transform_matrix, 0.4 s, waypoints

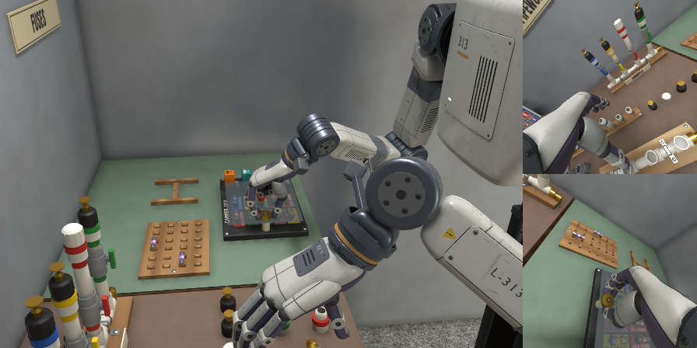R 441 -203 60, 0 0 -100, 94 -34 0, 19, tips 11 30 124, 25 63 125, 6 65 125, -10 43 56, -22 41 51. L 472 298 203, 0 1 -100, -100 0 0, 96, tips 15 12 123, 21 -106 124, 4 -106 125, -13 -107 122, -28 -104 102. Base. Camera 557 707 629, -10 -88 -46, -99 11 0
right matrix: 0.340 0.940 0.005 0.441 0.941 -0.340 0.002 -0.203 0.004 0.004 -1.000 0.060; gripper: 0.019; thumb: 0.011 0.030 0.124; index: 0.025 0.063 0.125; middle: 0.006 0.065 0.125; ring: -0.010 0.043 0.056; little: -0.022 0.041 0.051
left matrix: 0.000 -1.000 0.000 0.472 -1.000 0.000 0.007 0.298 -0.007 0.000 -1.000 0.203; gripper: 0.096; thumb: 0.015 0.012 0.123; index: 0.021 -0.106 0.124; middle: 0.004 -0.106 0.125; ring: -0.013 -0.107 0.122; little: -0.028 -0.104 0.102
base: 0.000 0.000 0.000

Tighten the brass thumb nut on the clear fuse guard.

right matrix: 0.353 0.936 0.004 0.441 0.936 -0.353 0.001 -0.204 0.002 0.004 -1.000 0.060; gripper: 0.035; thumb: 0.013 0.020 0.124; index: 0.024 0.074 0.125; middle: 0.006 0.075 0.125; ring: -0.010 0.042 0.059; little: -0.022 0.041 0.054
left matrix: 0.000 -1.000 0.000 0.471 -1.000 0.000 0.008 0.298 -0.008 0.000 -1.000 0.203
